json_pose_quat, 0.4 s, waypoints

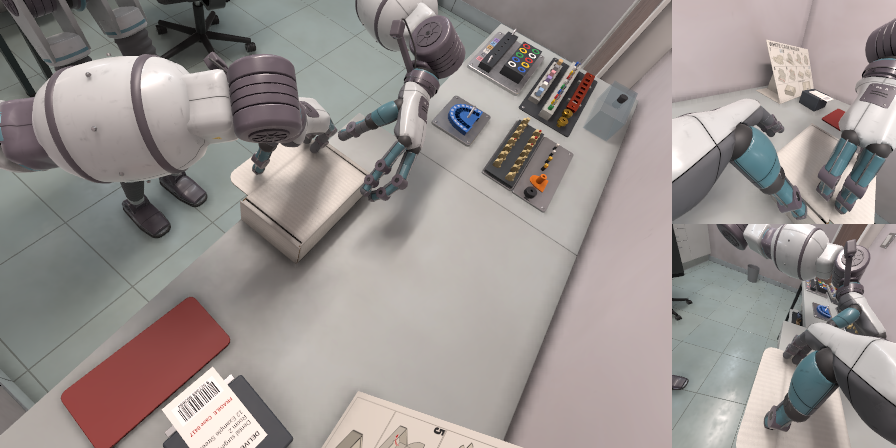R 653 -87 944, -19 -2 -98, 20 98 -6, 100, tips 22 -2 153, 30 118 155, 6 118 154. L 766 -15 951, -37 -59 -72, -81 58 -6, 119, tips 21 15 151, 30 -125 155, 6 -129 154. Base. Camera 926 -480 1498, -18 50 -85, 80 58 18
{"right": {"position": [0.653, -0.087, 0.944], "rotation": [0.096, -0.101, -0.990, 0.019], "gripper": 0.100, "thumb": [0.022, -0.002, 0.153], "index": [0.030, 0.118, 0.155], "middle": [0.006, 0.118, 0.154]}, "left": {"position": [0.766, -0.015, 0.951], "rotation": [0.319, 0.412, -0.831, 0.196], "gripper": 0.119, "thumb": [0.021, 0.015, 0.151], "index": [0.030, -0.125, 0.155], "middle": [0.006, -0.129, 0.154]}, "base": [0.000, 0.000, 0.000]}

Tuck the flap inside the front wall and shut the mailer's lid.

{"right": {"position": [0.653, -0.088, 0.940], "rotation": [0.098, -0.103, -0.990, 0.026], "middle": [0.005, 0.119, 0.156]}, "left": {"position": [0.788, -0.054, 0.950], "rotation": [0.191, 0.300, -0.934, 0.022], "gripper": 0.113, "thumb": [0.021, 0.009, 0.153], "middle": [0.006, -0.125, 0.155]}}
